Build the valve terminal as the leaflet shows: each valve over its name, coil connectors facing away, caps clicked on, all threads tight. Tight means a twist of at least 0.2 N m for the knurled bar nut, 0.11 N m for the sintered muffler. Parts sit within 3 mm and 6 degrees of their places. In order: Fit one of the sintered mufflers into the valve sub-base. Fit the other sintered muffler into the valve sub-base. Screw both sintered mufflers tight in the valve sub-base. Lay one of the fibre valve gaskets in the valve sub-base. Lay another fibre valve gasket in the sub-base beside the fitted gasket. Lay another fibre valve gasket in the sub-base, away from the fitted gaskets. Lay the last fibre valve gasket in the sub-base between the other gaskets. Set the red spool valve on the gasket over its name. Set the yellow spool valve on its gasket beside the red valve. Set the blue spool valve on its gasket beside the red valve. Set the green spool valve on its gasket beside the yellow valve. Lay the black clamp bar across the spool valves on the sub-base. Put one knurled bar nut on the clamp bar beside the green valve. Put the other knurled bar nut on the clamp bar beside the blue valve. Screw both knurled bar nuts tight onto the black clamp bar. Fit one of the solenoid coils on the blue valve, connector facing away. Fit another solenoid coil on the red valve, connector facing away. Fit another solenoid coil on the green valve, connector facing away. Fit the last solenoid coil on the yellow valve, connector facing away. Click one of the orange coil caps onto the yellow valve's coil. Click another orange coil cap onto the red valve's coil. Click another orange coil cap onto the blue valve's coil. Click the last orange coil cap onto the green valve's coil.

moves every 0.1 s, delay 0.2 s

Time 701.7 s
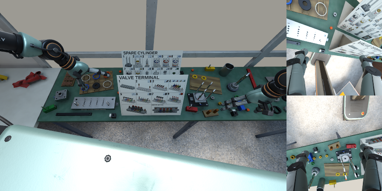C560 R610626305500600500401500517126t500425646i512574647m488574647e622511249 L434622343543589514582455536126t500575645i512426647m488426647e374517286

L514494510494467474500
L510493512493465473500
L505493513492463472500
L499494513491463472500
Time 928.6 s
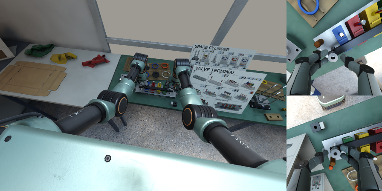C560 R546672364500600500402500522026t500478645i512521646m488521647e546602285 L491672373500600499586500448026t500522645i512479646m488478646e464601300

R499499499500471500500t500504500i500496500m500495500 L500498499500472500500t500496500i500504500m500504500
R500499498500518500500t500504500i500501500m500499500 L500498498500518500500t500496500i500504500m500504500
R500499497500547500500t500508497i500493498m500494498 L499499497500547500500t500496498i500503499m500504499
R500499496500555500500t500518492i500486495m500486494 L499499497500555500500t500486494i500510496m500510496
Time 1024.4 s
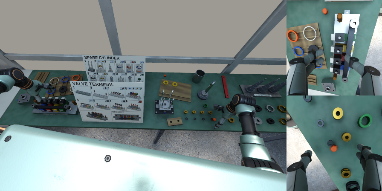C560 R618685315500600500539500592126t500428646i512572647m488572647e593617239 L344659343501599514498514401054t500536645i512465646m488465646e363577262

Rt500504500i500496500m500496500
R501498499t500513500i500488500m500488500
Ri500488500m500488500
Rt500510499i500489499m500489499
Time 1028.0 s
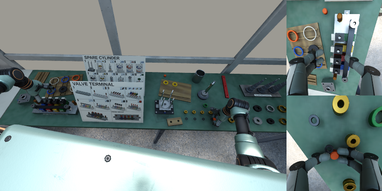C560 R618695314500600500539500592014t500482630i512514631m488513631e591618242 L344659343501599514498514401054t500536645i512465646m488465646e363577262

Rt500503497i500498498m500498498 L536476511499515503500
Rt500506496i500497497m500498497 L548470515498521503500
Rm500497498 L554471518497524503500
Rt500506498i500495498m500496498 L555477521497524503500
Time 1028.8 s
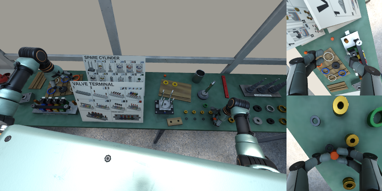C560 R618691314500600500539500592012t500484629i512513631m488512631e592617240 L381644359501600506443505418054t500536645i512465646m488465646e379595276

R501479498 L553497518496520501500
R500491498 L543492504498514501500
L527492496500508501500
L509496496501503500500
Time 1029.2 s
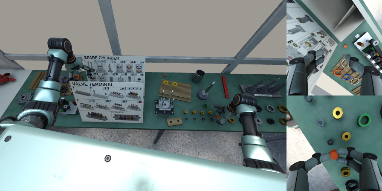C560 R618683314500600500539500592012t500483629i512513631m488512631e594616237 L403643366500600499421499438054t500536645i512465646m488465646e399605289

hold
hold
hold
hold
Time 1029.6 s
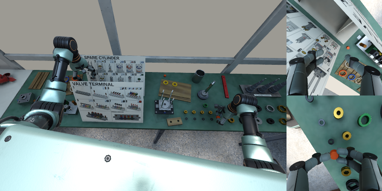C560 R618683314500600500539500592012t500483629i512513631m488512631e594616238 L406642366500600500420500441054t500536645i512465646m488465646e401606290

hold
L499499498
hold
hold
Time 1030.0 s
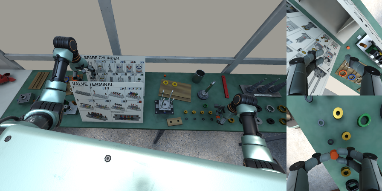C560 R618683314500600500539500592012t500483629i512513631m488512631e594616238 L405642366500600500420500441054t500536645i512465646m488465646e401606289

hold
hold
Ri500494496
Lt500507502i500493502m500493502
Lt500519504i500480503m500480503
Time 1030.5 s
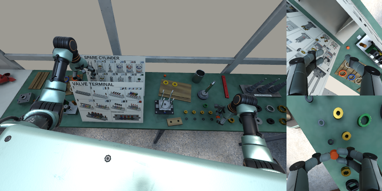C560 R618683314500600500539500592012t500483629i512513631m488512631e594616238 L405642366500600500420500440054t500536645i512465646m488465646e401606289

Lt500529503i500473502m500469502
Lt500531498i500473499m500469498
Li500478497
Lt500511497
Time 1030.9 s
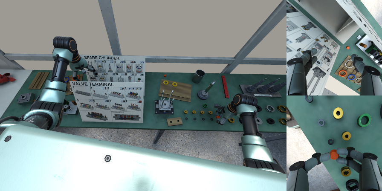C560 R618683314500600500539500592012t500483629i512513631m488512631e594616238 L405642366500600500420500440110t500564649i512439649m488436649e401606289

Lm500496499
hold
L497497500500499500500t500495500i500505500m500505500
L487489505500496500500t500488500i500512500m500512500
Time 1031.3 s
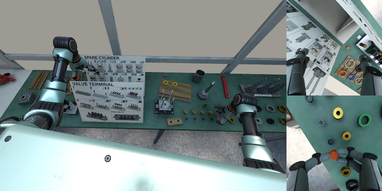C560 R618683314500600500539500592012t500483629i512513631m488512631e594616238 L405642366500600500420500440126t500575646i512426647m488426646e401606289

L476479509500494500500t500489500m500512500
L465469509500498500500t500491499i500510499m500511499
L460465503500509500500t500493499i500510499m500511499
L466468488500528500500t500494500i500511500m500512500
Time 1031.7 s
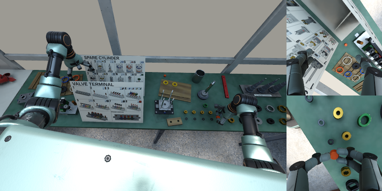C560 R618683314500600500539500592012t500483629i512513631m488512631e594616238 L396635369500600500423500437106t500562646i512439647m488440647e396599293

L476474472500546500500t500494500i500512500m500513500
L486480462500554500500t500493500i500512497m500513495
L495485457500550500500t500492500i500512493m500512491
L512492453500529500500t500492500i500513486m500513485
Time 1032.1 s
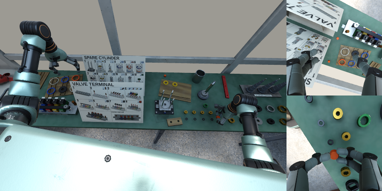C560 R618683314500600500539500592012t500483629i512513631m488512631e594616238 L385623360499600500400500490083t500555646i512453646m488456645e381591285

L529499452500506500500t500491498i500512487m500511489
L540506457499484499500t500491494i500511491m500511493
L543510464499470499500t500491491i500511497m500509498
L545511467500463499500t500489487i500506499m500506499
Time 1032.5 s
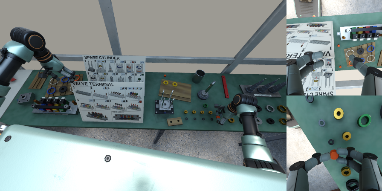C560 R618683314500600500539500592012t500483629i512513631m488512631e594616239 L395623342499600500400499506056t500544643i512470632m488471631e366579269

L545511467500461499500t500489489i500505500m500504500
L541510469500464499500t500491493
L532507475501471499500t500493498m500501500
L519504484500482499500t500494500
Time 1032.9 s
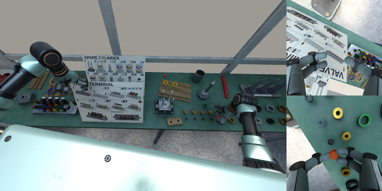C560 R618683314500600500539500592012t500483629i512513631m488512631e594616238 L413628328499600500411499454036t500530630i512477631m488477631e368586265

Lt500501502
L501500499t500497500
L499500500500500500500
hold
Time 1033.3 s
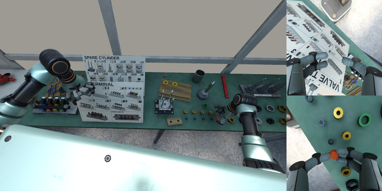C560 R618683314500600500539500592012t500483629i512513631m488512631e594616239 L418629324500600500420500441032t500527631i512478631m488477631e371592264

hold
B500496499
B500485495
Rt500504499i500494497m500495497 B501471491
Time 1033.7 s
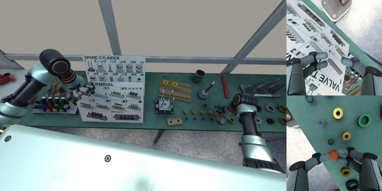C560 R618683314500600500539500592012t500483629i512513631m488512631e594616238 L419629324500600500420500441029t500524630i512478631m488477631e372592264

B501457487
B501448484
B500441481
L503498498 B500437480
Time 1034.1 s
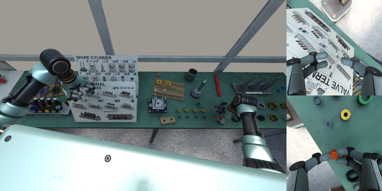C560 R620683314500600500539500592012t500483630i512513631m488512631e596616238 L419629324500600500420500441029t500524630i512478631m488477631e374593263

Rt500503499i500495498m500496498 B501438481
Ri500496498 B501442482
B500450484
B500459487
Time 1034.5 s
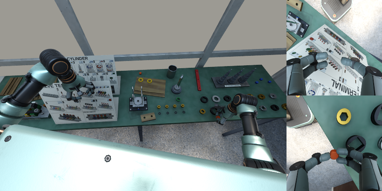C560 R618684314500600500539500592012t500483630i512513631m488512631e593616239 L418629324499600500420499441029t500524630i512478631m488477631e371592264

B501472491
B501484494
B502494497
B509494497
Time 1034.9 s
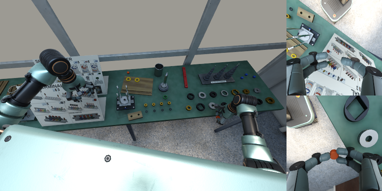C560 R617684314499600500539500592012t500483630i512513631m488512631e591616239 L417629324499600500420499441029t500524630i512478631m488477631e369592264

B519488495
B530479491
B538472488
B545466486
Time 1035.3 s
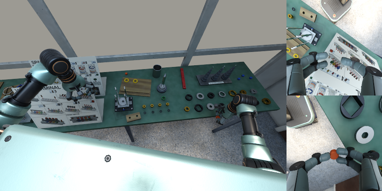C560 R620682315501600501539499592012t500483630i512513631m488512631e597617241 L420629325501600500420501441029t500524630i512478631m488477631e376593266

B550463485
B552462484
B551462483
B550462484
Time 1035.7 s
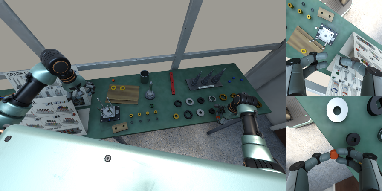C560 R618684314500600500539500592012t500483630i512513631m488512631e593616238 L418629324499600500420499441029t500524630i512478631m488477631e371593263

B547465485
B541471487
B534476489
B524482492
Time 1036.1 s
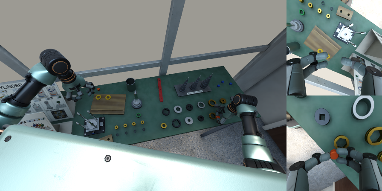C560 R618684314500600500539500592012t500483630i512513631m488512631e593616238 L418629324499600500420499441029t500524630i512478631m488477631e371592263

B514489495
hold
hold
hold
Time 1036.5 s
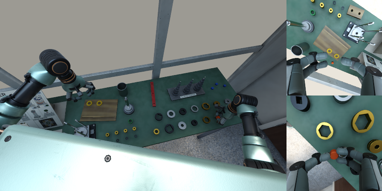C560 R617684313500600500539500592012t500483630i512513631m488512631e593616236 L418629323499600500420499441029t500524630i512478631m488477631e370591262

hold
hold
hold
hold
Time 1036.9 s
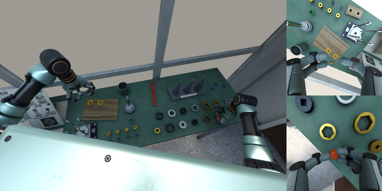C560 R619683314500600500539500592012t500483630i512513631m488512631e594616239 L419629324500600500420500441029t500524630i512478631m488477631e372593264

hold
hold
hold
L494509506
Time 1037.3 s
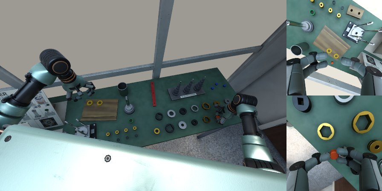C560 R618683314500600500539500592012t500483630i512513631m488512631e594616238 L419629324500600500420500441029t500524630i512478631m488477631e372592264

L489521516
L484532524
L480537528
L477540529
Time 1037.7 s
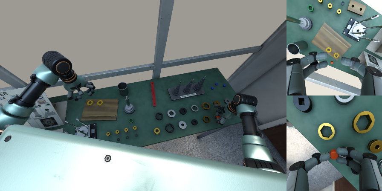C560 R618683314500600500539500592012t500483630i512513631m488512631e594616239 L414637330500600499420500441029t500524630i512478631m488477631e376599264

L477542530
L478541530
L478541530
L478540530
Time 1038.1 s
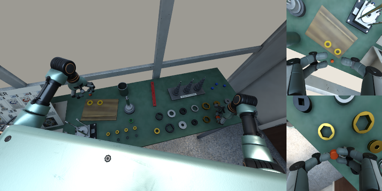C560 R618683314500600500539500592012t500483630i512513631m488512631e594616238 L405655344500600499420500441029t500524630i512478631m488477631e387608267

L478540531
L478539530
L478537529
L482530523
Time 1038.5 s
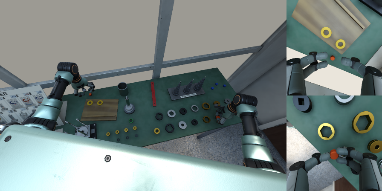C560 R618683314500600500539500592012t500483630i512513631m488512631e594616238 L395674357500600499420500441029t500524630i512478631m488477631e397611278

L487523518
L492512510
L497503503
hold
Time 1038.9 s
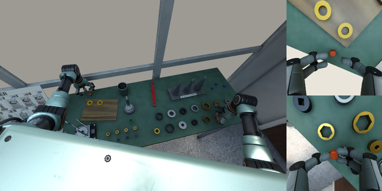C560 R618683314500600500539500592012t500483630i512513631m488512631e594616238 L390684364500600499419500441029t500524630i512478631m488477631e403608288

hold
L501507500
L502517502
L502521502
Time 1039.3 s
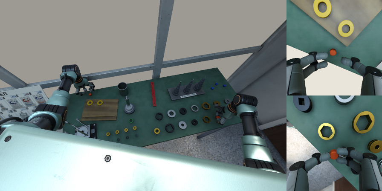C560 R618683314500600500539500592012t500483630i512513631m488512631e594616238 L390686365500600500420500441029t500524630i512478631m488477631e404608289

L502520500t500496500i500505500m500504500
L500513499m500505500
L500505499501501500500t500496500i500505500m500505500
L500501498t500497500i500505500m500505500
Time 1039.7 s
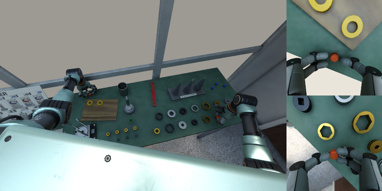C560 R618683314500600500539500592012t500483630i512513631m488512631e594616238 L390694365500600500420500441024t500521630i512481631m488480631e408606293

L500500498t500497500i500505500m500505500
Lt500497500i500505500m500505500
Lt500496500i500505500m500505500
R501498500 Lt500501500i500501500m500505500
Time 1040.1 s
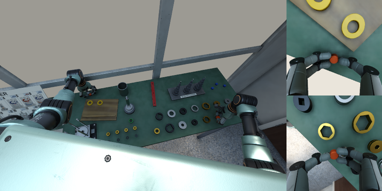C560 R618683314500600500539500592012t500483630i512513631m488512631e594616238 L390695366500600500419500441015t500518630i512486631m488486631e408607293

R507491504 Lt500500499i500501499m500501500
R515482508 Lt500497498i500503498m500501499
R524473512m500497498 Lt500495497m500501498
R530468515 L500497498500499500500m500502498
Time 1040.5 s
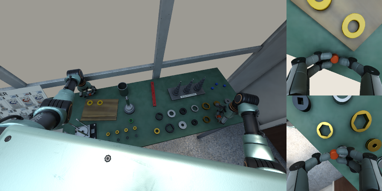C560 R621680316500600500539500592012t500483630i512513631m488512631e596615240 L390695366500600500419500441013t500518630i512487631m488488631e408607293

R531466517 L503486494500497500500i500504498m500503498
R529467516 L507476487500494500500t500496499i500505498
R522474511 L512475476500488500500
R516481507 L516479467500483500500m500504498
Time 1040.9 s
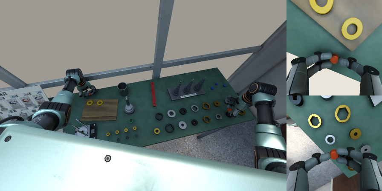C560 R634666323500600500539500592012t500483630i512513631m488512631e602607249 L392690363500600500422500438012t500517629i512487631m488488631e405609287

R510488504 L520483461500480499500t500495498i500506497m500505498
R506493502 L523482455500476499500
L527482450500472499500
L528482448500470500500
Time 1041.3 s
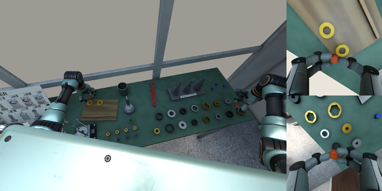C560 R639661326500600500539500592012t500483630i512513631m488512631e604603254 L400681347499600500444500417012t500517629i512487631m488488631e397615267

L529481446500470499500
L528481446500471499500
L528481445500473499500
L527482447500476499500
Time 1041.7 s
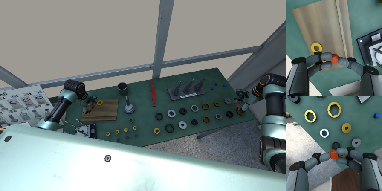C560 R639661326500600500539500592012t500483630i512513631m488512631e604603254 L412674324499600501484501401012t500517629i512487631m488488631e389613248

L526482449499477499500
L520485459499482500500
L515489470500488500500
L508494483500493499500
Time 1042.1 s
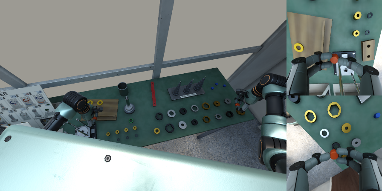C560 R639661326500600500539500592012t500483630i512513631m488512631e604603255 L423666304499600501516501401012t500517629i512487631m488488631e386609233

L502498495
hold
hold
hold
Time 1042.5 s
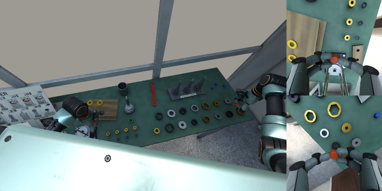C560 R639661326500600500539500592012t500483630i512513631m488512631e604603255 L425665300500600501522501402012t500517629i512487631m488488631e386608230

hold
hold
R499498498
hold
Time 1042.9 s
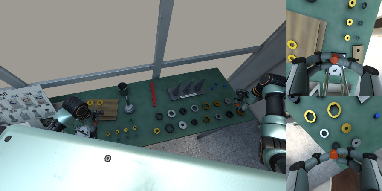C560 R639661326500600500539500592012t500483630i512513631m488512631e604603254 L425665300500600501522501402012t500517629i512487631m488488631e385608230

hold
hold
B496498500
B487495500
B474489500
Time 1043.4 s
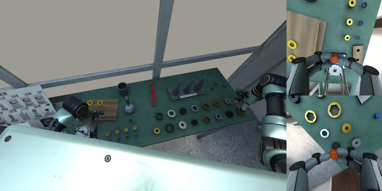C560 R639661326500600500539500592012t500483630i512513631m488512631e604604253 L425665300500600500522500402012t500517629i512487631m488488631e386608230

B462484500
B452480500
B445478500
B442477500
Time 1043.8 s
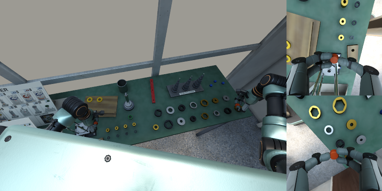C560 R639661324500600500539500592012t500483630i512513631m488512631e606603247 L425665298500600500522500402012t500517629i512487631m488488631e386607224

Lt500496499i500507496m500505497 B443477500
B448478500
B455481500
B465485500
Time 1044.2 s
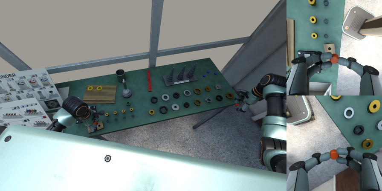C560 R639661326500600500539500592012t500483630i512513631m488512631e605604253 L425665300500600501522501402012t500517630i512487631m488488631e386608229

R499500502 B475490499
B489496500
B497502500
L497501504499500500500 B499507500
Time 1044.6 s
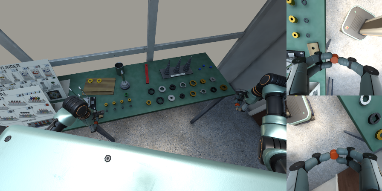C560 R639661327500600501539499592012t500483630i512513631m488512631e603604256 L425665301500600501522501402012t500517630i512487631m488488631e385608232

L498501503 B496512500
B493517500
B491522500
B488527500
